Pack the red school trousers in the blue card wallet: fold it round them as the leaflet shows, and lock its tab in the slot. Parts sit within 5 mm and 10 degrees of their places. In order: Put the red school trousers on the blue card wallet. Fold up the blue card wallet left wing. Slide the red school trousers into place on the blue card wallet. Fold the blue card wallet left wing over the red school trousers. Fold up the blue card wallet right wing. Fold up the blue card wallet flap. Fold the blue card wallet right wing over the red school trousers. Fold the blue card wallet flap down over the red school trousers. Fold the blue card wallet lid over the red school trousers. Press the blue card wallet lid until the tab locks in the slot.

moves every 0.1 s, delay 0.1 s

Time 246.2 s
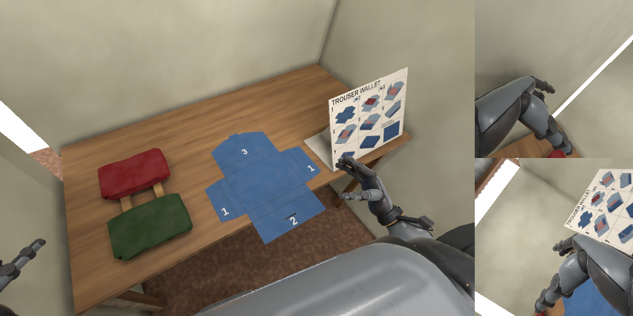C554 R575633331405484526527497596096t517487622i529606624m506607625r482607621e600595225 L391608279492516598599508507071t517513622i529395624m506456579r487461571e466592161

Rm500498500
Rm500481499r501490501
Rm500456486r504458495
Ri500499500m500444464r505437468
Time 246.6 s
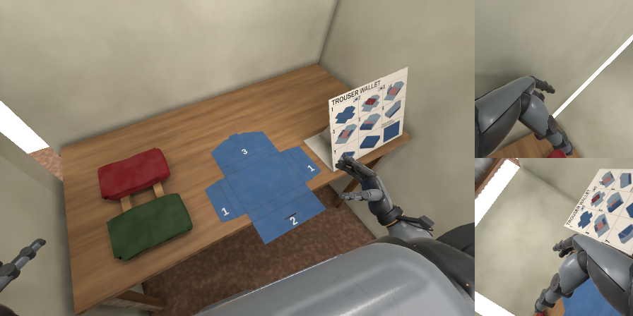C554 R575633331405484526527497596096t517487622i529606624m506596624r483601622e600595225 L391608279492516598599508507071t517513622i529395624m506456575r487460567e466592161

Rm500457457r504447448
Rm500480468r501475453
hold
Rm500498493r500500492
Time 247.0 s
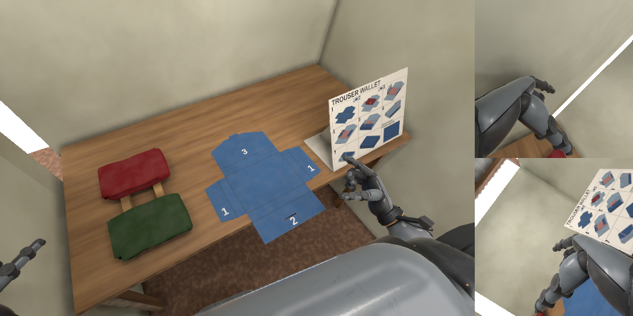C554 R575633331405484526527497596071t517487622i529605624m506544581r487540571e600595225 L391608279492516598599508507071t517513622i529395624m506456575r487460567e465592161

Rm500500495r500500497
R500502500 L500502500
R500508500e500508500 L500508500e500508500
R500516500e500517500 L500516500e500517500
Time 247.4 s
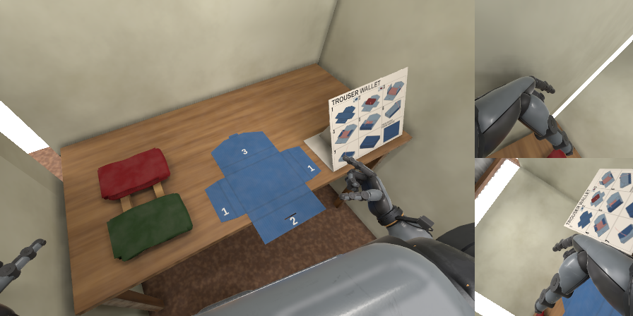C554 R575634331405484526527497596071t517487622i529605624m506544575r487540567e600595226 L391609279492516598599508507071t517513622i529395624m506456575r487460567e465592161

R500523500e500522500 L500523500e500522500
R500527500e499524502 L500527500e498522500
R500525500e499523502 L500525500e498522500
R500521500e500521500 L500522500e500521500
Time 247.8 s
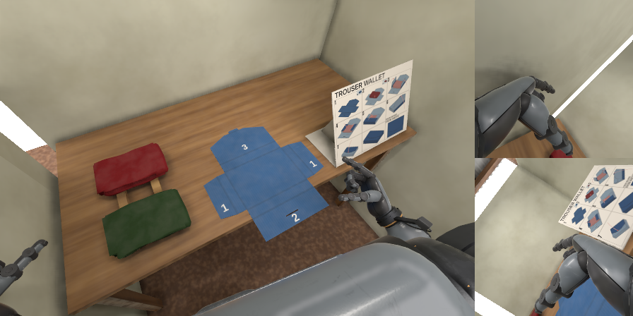C554 R575635331405484526527497596071t517487622i529605624m506544575r487540567e600595226 L391610279492516598599508507071t517513622i529395624m506456575r487460567e465592161

R500519500e500520500 L500520500e500521500
R500519500e500520500 L500520500e500521500
R500521500e500521500 L500521500e500521500
R500519500e501520499 L499518500e501521500
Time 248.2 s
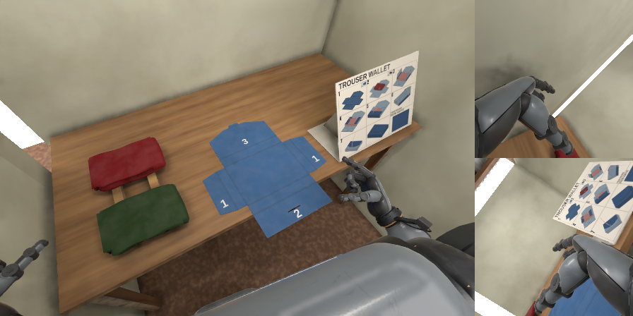C554 R575635331405484526527497596071t517487622i529605624m506544575r487540567e600594226 L391610279492516598599508507071t517513622i529395624m506456575r487460567e465591161

R500513501e501516497 L499512500e503519500
hold
hold
hold
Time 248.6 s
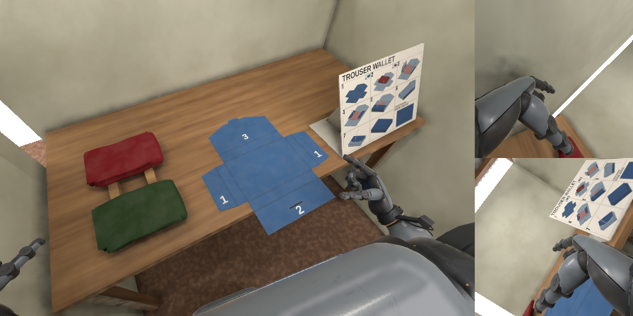C554 R575633332405484526527497596071t517487622i529605624m506544575r487540567e600595225 L391608279492516598599508507071t517513622i529395624m506456575r487460567e465593161

hold
hold
hold
L500499501502500498500
L501496505507500494500
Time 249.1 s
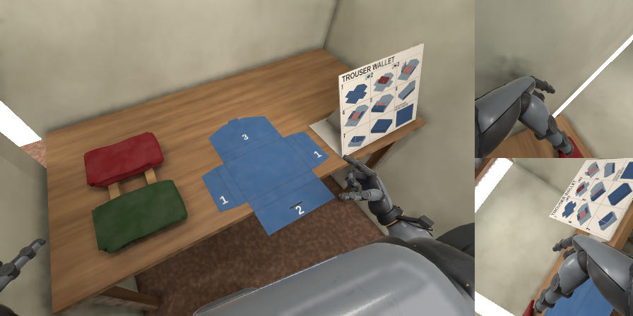C554 R575633331405484526527497596071t517487622i529605624m506544575r487540567e600595225 L391608279492516598599508507071t517513622i529395624m506456575r487460567e465592161

L501492509513500490500
L500488513519500485500
L498484516525501479500
L497482518530501474500
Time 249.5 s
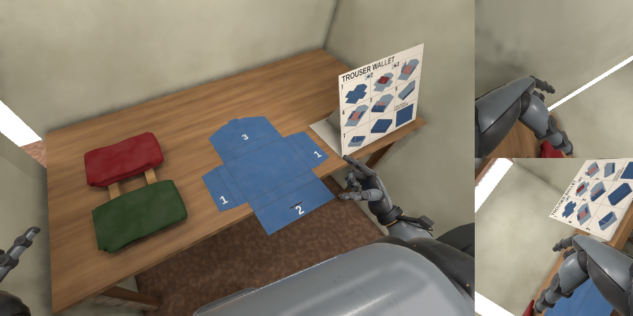C554 R575633332405484526527497596071t517487622i529605624m506544575r487540567e600595225 L391603283493495600599488506071t517513622i529395624m506456575r487460567e463595163

L496482519534502469500
L495483520538503464500
L493485522541504459500
L491490524543504455500
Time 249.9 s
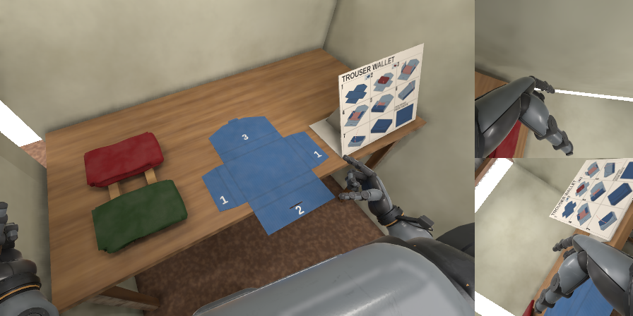C554 R575633332405484526527497596071t517487622i529605624m506544575r487540567e600595226 L388593293479445581577439479071t517513622i529395624m506456575r487460567e454605172

L492496527544506451500e483523531
R500500500 L494503532543507447500e480521533
L496510537542508445500e479519536
L502517543540508443500e479516538
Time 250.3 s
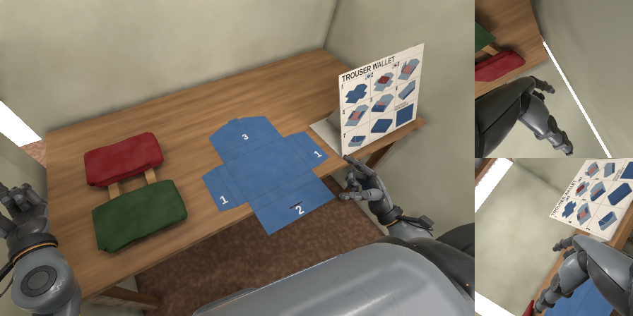C554 R575633331405484526527497596071t517487622i529605624m506544575r487540567e600595225 L384592303441435548526429435071t517513622i529395624m506456575r487460567e448612182

L509522549537509441500e479514540
L518525553534509440500e479511541
L526526556530509440500e478508541
L534525557525508441500e478505541
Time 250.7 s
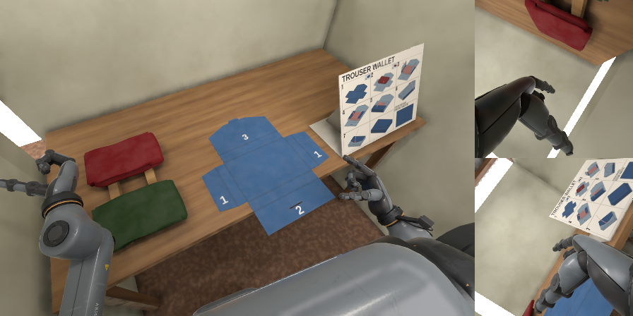C554 R575633331405484526527497596071t517487622i529605624m506544575r487540567e600595225 L389605327406492534468486406071t517513622i529395624m506456575r487460567e437619204

L541524555519507443500e479502541
L546522551515506446500e480499539
L548519546511505450500e481497537
L548515540506503454500e483495535
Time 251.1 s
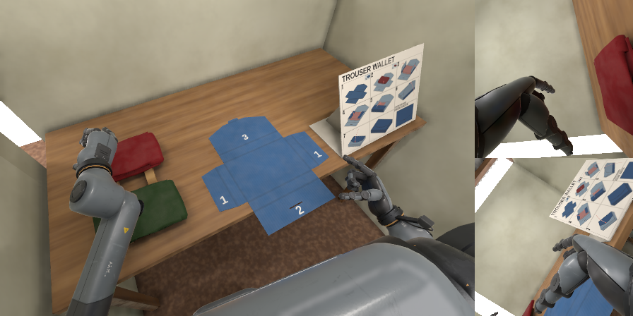C554 R575633331405484526527497596071t517487622i529605624m506544575r487540567e600595225 L406616347423546544468532411071t517513622i529395624m506456575r487460567e431620217

L546513533503502458500e485493533
L542511527501501463500e486492529
L537509522499500468500e488492526
L531507517497499473500e491492523
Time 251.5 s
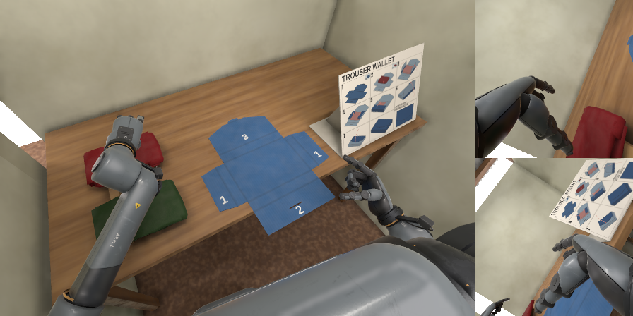C554 R575633331405484526527497596071t517487622i529605624m506544575r487540567e600595225 L426622361462579548491549413071t517513622i529395624m506456575r487460567e425617231

L526505513497499478500e492492518
L520504509497499484500e494493514
L514503506498499489500e496495510
L508502503499499493500e497498506
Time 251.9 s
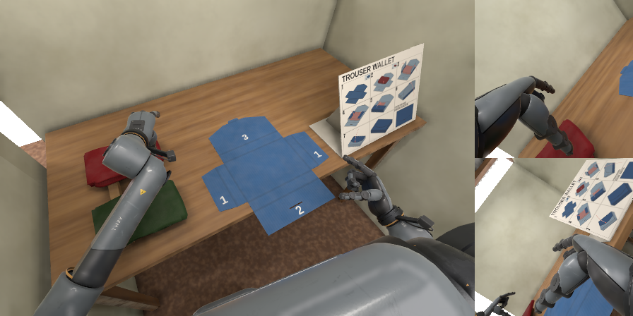C554 R575633331405484526527497596071t517487622i529605624m506544575r487540567e600595225 L438625366486589544507545411071t517513622i529395624m506456575r487460567e421614240

L503500501
hold
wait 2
R499500500
R495500503501500498500
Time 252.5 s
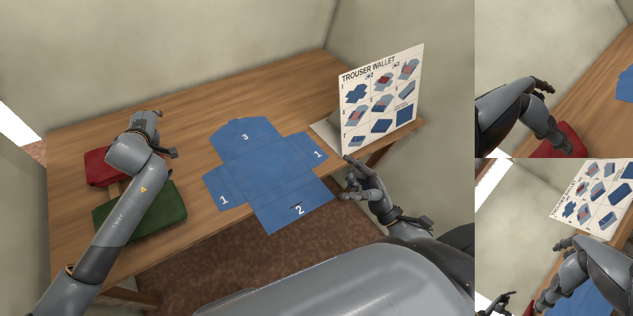C554 R575633331405484526527497596071t517487622i529605624m506544575r487540567e600595225 L439625367490590543510544411071t517513622i529395624m506456575r487460567e421613241

R487500510502501496500e500502505
R476501518504501492500e501504510
R465501525506501488500e501506514
R454500529507500484500e501508517
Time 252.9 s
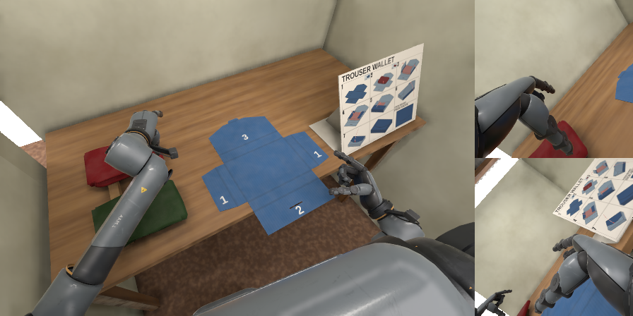C554 R567634337404491527528490596071t517487622i529605624m506544575r487540567e600596228 L439625367490590543510544411071t517513622i529395624m506456575r487460567e421613241

R445498531508500481500e501508520
R437496531509499478500e501508524
R430494527511498474500e500508527
R426492521512496471500e499508528
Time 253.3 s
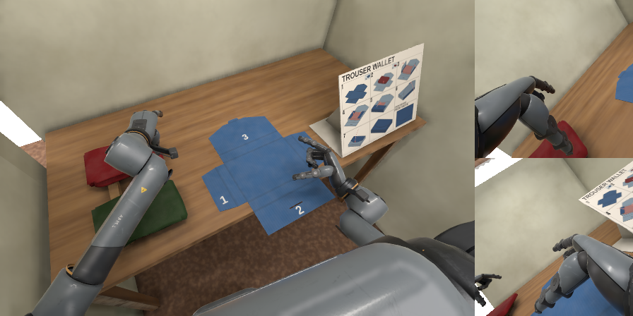C554 R543634350405515526521470593071t517487622i529605624m506544575r487540567e601599237 L439625367490590543510544411071t517513622i529395624m506456575r487460567e421613241

R424491513513493469500e499507530
R426490505514490468500e499506532
R430489496515488467500e499504532
R437489487516486467500e499502531
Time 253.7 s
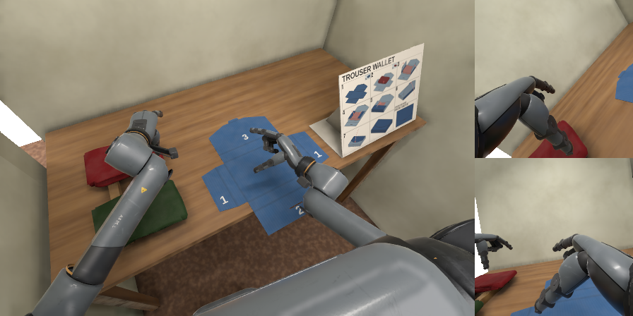C554 R511631355417551522491449585071t517487622i529605624m506544575r487540567e600603249 L439625367490590543510544411071t517513622i529395624m506456575r487460567e421613241

R445489480517483468500e499500530
R455490476517483470500e498499529
R464491474515482473500e499498527
R473493475514483476500e499497524
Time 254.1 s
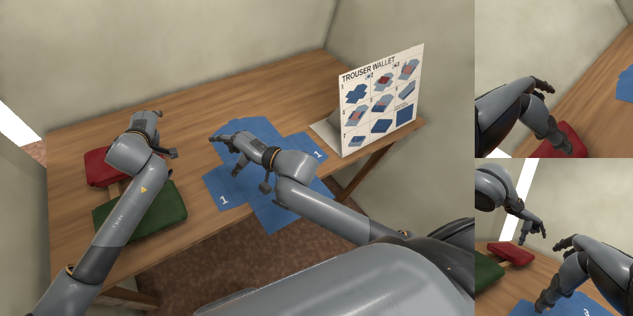C554 R489628345445580522444444561071t517487622i529605624m506544575r487540567e598604264 L439625367490590543510544411071t517513622i529395624m506456575r487460567e421613241

R480493476512485480500e499496520
R487495480510487484500e499496516
R492496486507490489500e500497512 L500500500
R496498492504494493500e500498508
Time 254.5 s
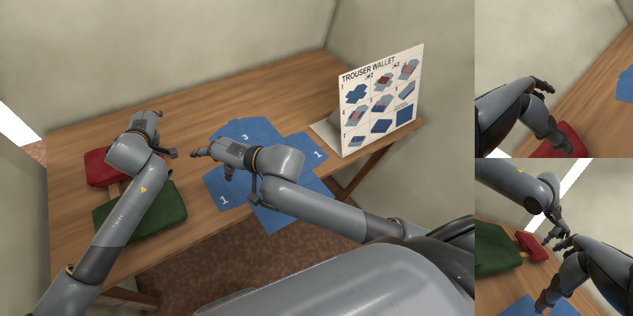C554 R483626337460588526422452541071t517487622i529605624m506544575r487540567e598603270 L439625367490590543510544411071t517513622i529395624m506456575r487460567e421613241

R498499497
hold
hold
hold
B503500502
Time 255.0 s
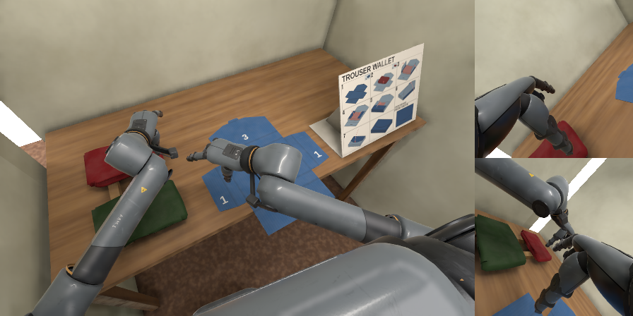C554 R482626336463589527419455538071t517487622i529605624m506544575r487540567e597603272 L439625367490590543510544411071t517513622i529395624m506456575r487460567e421613241

B515500509
B531501519
R498502504500500500500 B544501527
L496505506 B550501530
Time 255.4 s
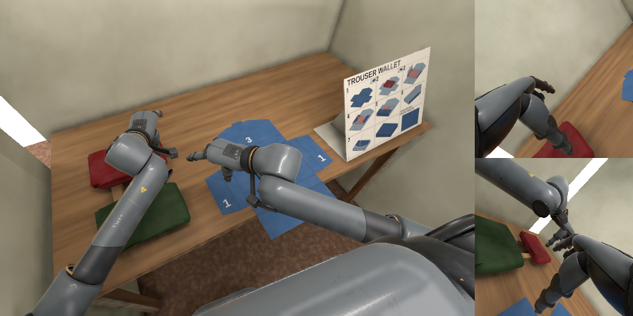C554 R482625337462589527419454537071t517487622i529605624m506544575r487540567e596603274 L439624368489589544509545411071t517513622i529395624m506456575r487460567e420614244

L497503503 B550501529
B542501526
R501498496 L501497496500500500500 B528501517
L502496496 B512500506
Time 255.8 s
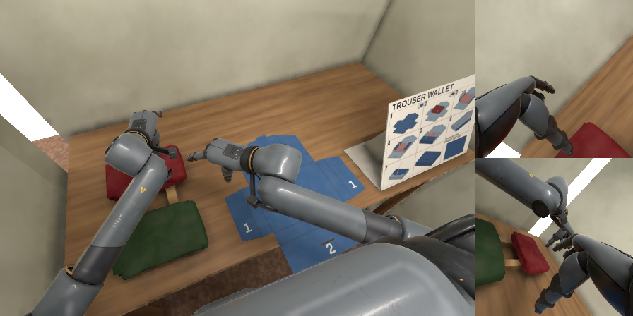C554 R483626335463589527419455538071t517487622i529605624m506544575r487540567e597603271 L439626366490590543510544411071t517513622i529395624m506456575r487460567e421613240

L503496496
hold
R502499499
hold
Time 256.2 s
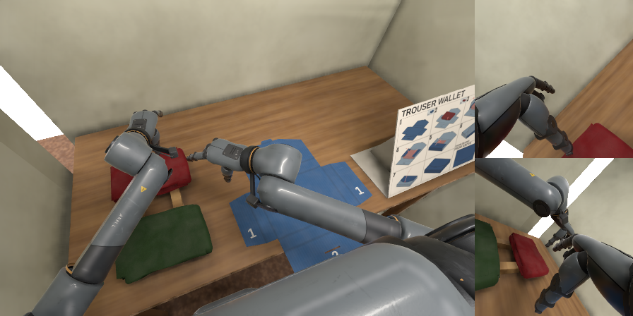C554 R482626336463589527419454538071t517487622i529605624m506544575r487540567e597603272 L439625367490590543510544411071t517513622i529395624m506456575r487460567e420613242

hold
hold
hold
hold
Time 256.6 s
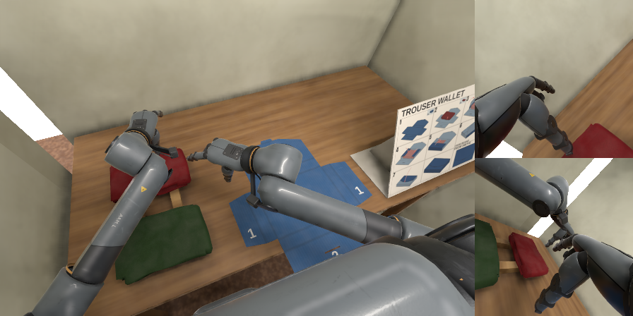C554 R483626336463589527419455538071t517487622i529605624m506544575r487540567e598603271 L439625367490590543510544411071t517513622i529395624m506456575r487460567e421613241

hold
R485505499500498499500t500503501i499492502 L492505501494501498500t500497501i499508502
R469509497500496498500t500508502i499486502 L485510502487502496500t500492502i499514502
R460511496501494497500t500512501i499484498 L480511503484502494500t500488501i499516498
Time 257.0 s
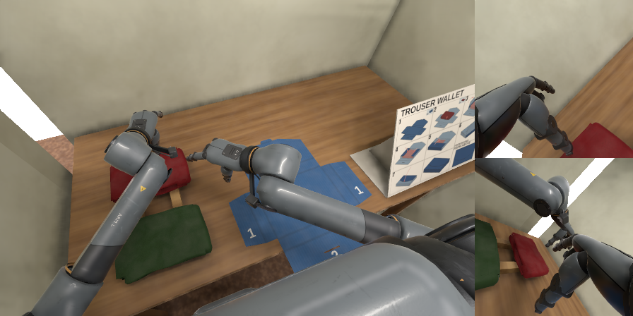C554 R480627336463589527419455537070t517487622i529604624m506544575r487540567e596604273 L438626367491591540510541409070t517513622i529396624m506456575r487460567e419613242

R459512495501494497500t500510501i499489495 L478512503483502494500t500490501i499511495
R459512495501494497500t500510498i500490489 L479512502482502494500t500490498i500510489
R459512494501494498500t500510492i499490486 L480511501482503494500t500490492i500510486
R458511494501493498500t500512486i500496493 L480511502482503494500t500488486i500504493
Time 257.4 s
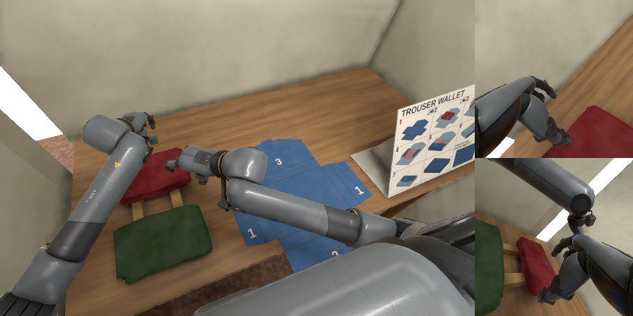C554 R463632334465590525414458529047t517500623i527585620m506544575r487540567e583610281 L430632367500599517509516402048t517500623i527415620m506456575r487460567e414607250

R458512495500493497500t500511486i500497494 L479512502482502494500t500489486i500503494
R458512495500494497500t500507499i500495498m500500499r500500499 L479512502483502494500t500493499i500505498m500500499r500500499
R459513495501494498500t500499501i500498498m500499500r500500501 L480512502483502494500t500501501i500502498m500500501r500501500
R461512495501494498500t500502499i500498500m500499500r500500501 L481512502484502494500t500498499i500502500m500501500r500501500
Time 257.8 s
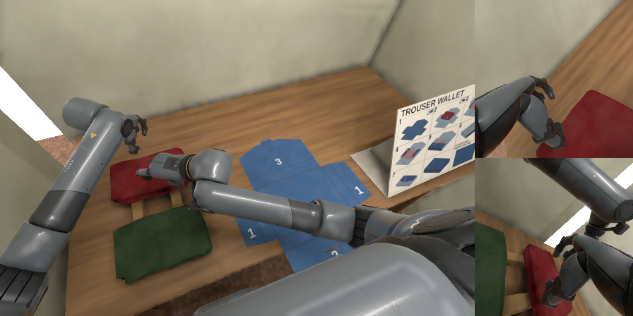C554 R445637331466592522410462520030t517514610i527577610m506544575r487540566e567612289 L422637367509599490506490401030t517486610i527423610m506456575r487460567e411599259

R465512496501495498500t501510494i500493498m500500498r500500498 L483513502485502495500t501490494i500507498m500500498r500500498
R473513497500496498500t500501495i500501499m500501500r500500499 L487513501488502496500t500499495i500499499m500500499r500499500
R480514498500497499500i500503500 L491513500492501497500i500497500m500500501
R489511499r500500501 L495511499496500499500
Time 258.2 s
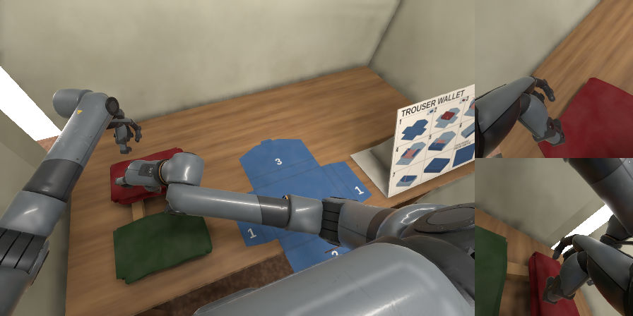C554 R429644329468593520407465512023t518519608i526574608m506544574r487540566e552611294 L415643367517593467500466406023t518481608i526426608m506456574r487460566e413589271

R495508499t500498500m500500501 L498508499498500500500t500502500m500500501
hold
L500501500
hold
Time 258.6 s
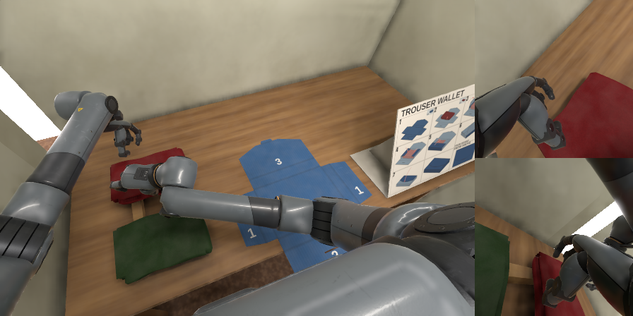C554 R427647329468593520407465511029t517515608i527577609m506544575r487540566e550612294 L413646367518592464500464407029t517485608i527423609m506457575r487459567e414588273

hold
R501508500500500504500 L501509497
R502517499500500508500 L502518495
R502521499500500507500 L503522494
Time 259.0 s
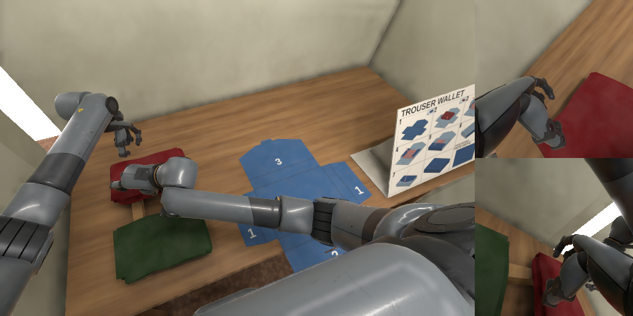C554 R427648329466592520408463511029t517515608i527577609m506544575r487540566e551612292 L414648366518592464500464407029t517485608i527423609m506457575r487459567e414589272

R500520501500500505500 L502521495
R499517503 L502518495
R498513506 L502513494
R496507509500500499500 L503507491
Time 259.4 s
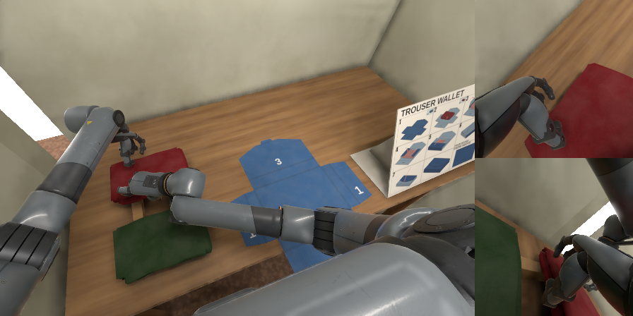C554 R427656330459589520411456511029t517515608i527577609m506544575r487540566e551614289 L414657364518592464500464407029t517485608i527423609m506457575r487459567e415592271

R496503510500500498500 L503502489
R496500510500500497500 L504500489
R496500511500500496500 L505501489
R496501510501500495500t495501500 L504503491i499507499
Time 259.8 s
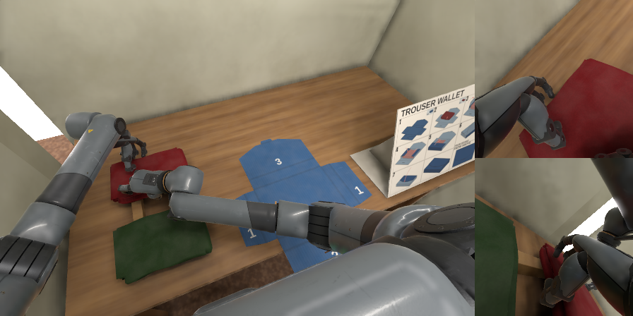C554 R425658333461590520410459512030t521514608i527577609m506544575r487540566e548613292 L415658361518592465501465406032t517485608i527417610m506457575r487459567e414595267

R497501509501500494500 L503504493i499511499
R499501507501500496500 L503504494i499513498
Rt492502500 Li499515498
Rt491502500 Li499516497
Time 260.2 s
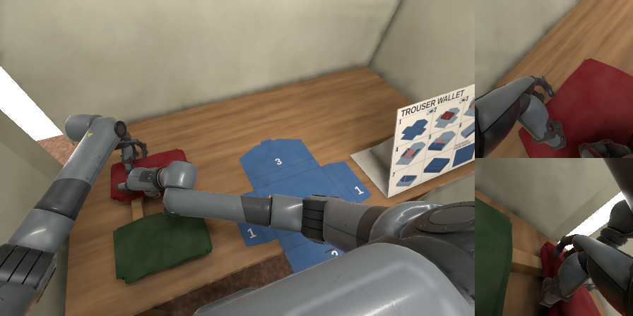C554 R425659335468593520407465512030t523514608i527577609m506544575r487540566e546611294 L416658359518592466501465406033t517485608i528414610m506457575r487459567e413597264

Rt490502499 Li499517497
Rt490502499 Li499517497
Rt490502499 Li499517496
R500498505t490502499 L501501495i499517496
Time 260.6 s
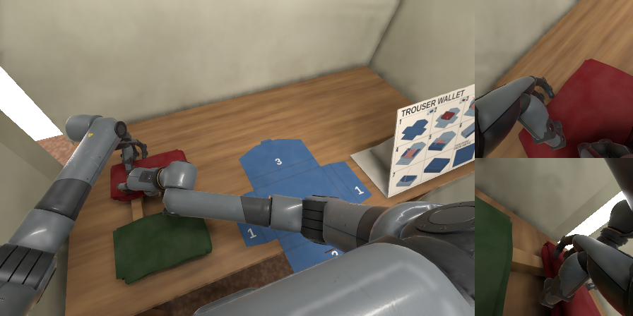C554 R425659334468593520407465512030t520514608i527577609m506544575r487540566e545611294 L416658359518592466501465406031t517485608i527418610m506457575r487459567e413597264

R500493504 L502496494
R501486502t490503499 L503490493i499516496
R502479499 L504484489
R504475496 L506481485e489503487
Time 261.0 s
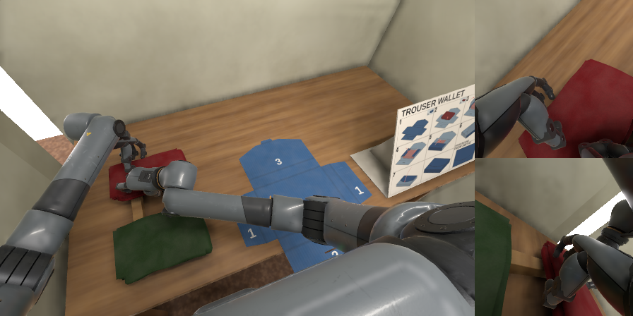C554 R425657334468593520407465513030t518514608i527577609m506544575r487540566e546611294 L416655359518592466501465406028t517485608i527423609m506457575r487459567e413597263

R506473490501498500500t492504498 L508479479i499512496
R510474485501497500500 L511479474499500499500
R516478485501493500500 L513482473499495499500
R520481488502488500500 L515486474498490500500i499510497
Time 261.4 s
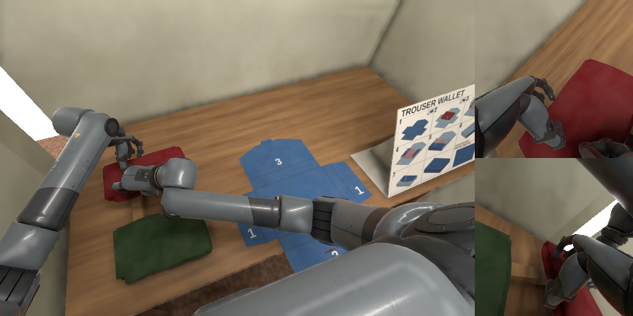C554 R428647328468593519407465511030t517514608i527577609m506544575r487540566e551612293 L419646352518592466502465406028t517485608i527425608m506457575r487459567e408599256

R525486496501481500500t493504498 L515491479498484500500i499510498
R528490504501476500500 L516495485498480499500i499509498
R528492510501476500500 L516498490498480499500
R524493512500479500500t493503498 L515499492499482499500i499509498
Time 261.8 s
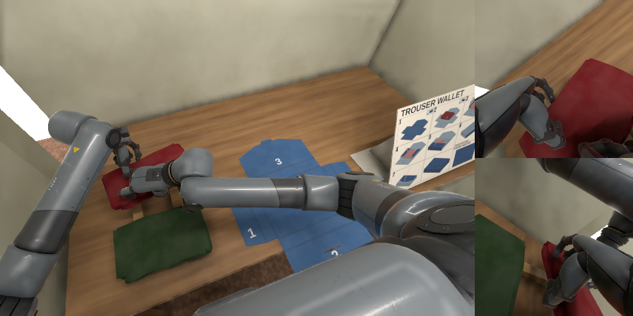C554 R438642324464592512407465489029t517515608i527578609m506544575r487540566e565601307 L424640346526592471524465409028t517485608i527425608m506457575r487459567e409604249

R517493510500484500500 L513499493499486499500i499508499
R510494508500489500500 L509499493499491499500
R503495504 L507500495i499508499
Rt494502499 L506501497i499508498
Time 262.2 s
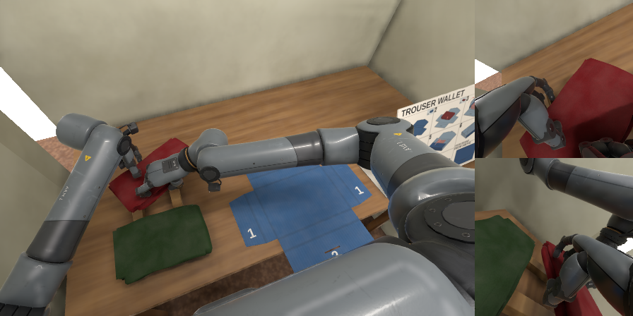C554 R446641326462593503412465469028t516516607i527578609m506544575r487540566e570581321 L427639344532592477544464417028t517485608i527424609m506457575r487459567e412607246

hold
hold
Rt495501499
Li499509497 B499500499
